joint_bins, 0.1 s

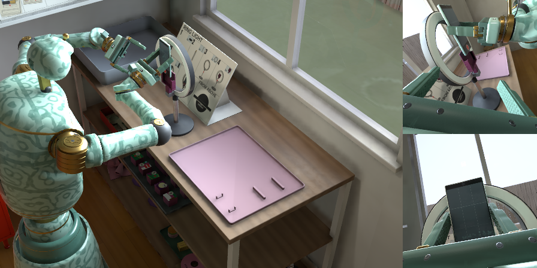R joints 93 3 -91 98 0 -110 -54, 590 77 1167, 89 8 44, 9 -100 0, 70. L joints 67 76 -53 109 -38 45 -122, 530 233 1085, 40 -91 -13, -74 -23 -63, 110. Torso joints 251. Base. Camera -226 -1600 2328, 39 66 -64, 86 -51 0

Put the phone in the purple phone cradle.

127 128 125 124 123 130 132 139 128 128 128 128 128 128 128 255 128 128 128 128
